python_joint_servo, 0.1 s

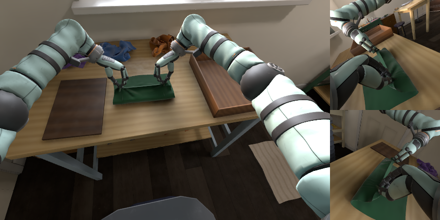R joints 84 34 -54 44 146 -106 -25, 603 -107 62, -34 3 -94, 4 100 2, 0, tips 13 35 102, 17 46 104, 4 47 103. L joints 85 27 -48 39 141 -107 -23, 604 64 62, -35 -4 -94, -3 100 -3, 0, tips 12 -35 103, 18 -46 105, 4 -46 105. Torso joints 152. Base. Camera 203 -16 489, 52 -14 -84, -18 -98 5
right.servo_j([1.465, 0.593, -0.937, 0.765, 2.557, -1.853, -0.438])
right.gripper.move(0.000)
right.move_thumb(0.013, 0.035, 0.102)
right.move_index(0.017, 0.046, 0.104)
right.move_middle(0.004, 0.047, 0.103)
left.servo_j([1.483, 0.468, -0.844, 0.683, 2.460, -1.867, -0.403])
left.gripper.move(0.000)
left.move_thumb(0.012, -0.035, 0.103)
left.move_index(0.018, -0.046, 0.105)
left.move_middle(0.004, -0.046, 0.105)
torso.move(0.152)
base.move(0.000, 0.000, 0.000)

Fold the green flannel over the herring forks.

right.servo_j([1.458, 0.568, -0.886, 0.736, 2.514, -1.876, -0.438])
right.move_thumb(0.014, 0.040, 0.100)
right.move_index(0.017, 0.041, 0.102)
left.servo_j([1.488, 0.457, -0.843, 0.656, 2.451, -1.863, -0.426])
left.move_thumb(0.013, -0.043, 0.100)
left.move_index(0.017, -0.039, 0.103)
left.move_middle(0.004, -0.043, 0.104)
torso.move(0.151)
